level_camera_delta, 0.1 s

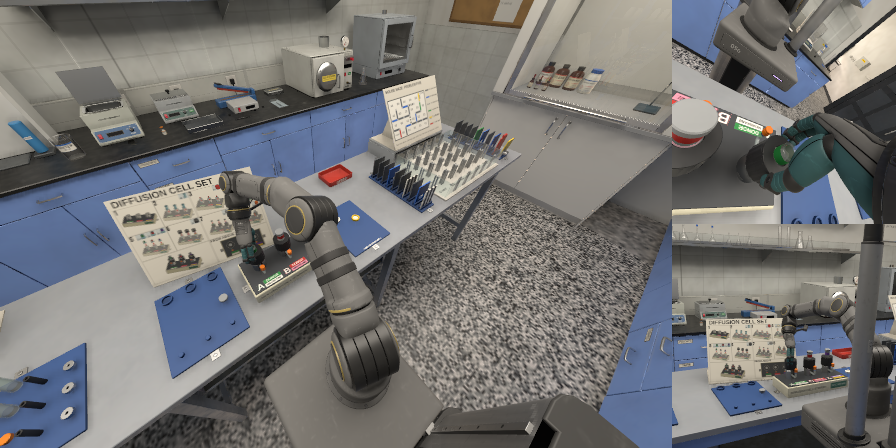R -258 569 413, -1 100 1, 15 1 -99, 46, tips 12 9 105, 18 69 105, 3 68 105. Base. Camera 697, 0 73 68, 100 0 0

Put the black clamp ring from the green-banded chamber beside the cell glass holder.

R502498501499490499485t501520497i499486498m500494499 B500500500
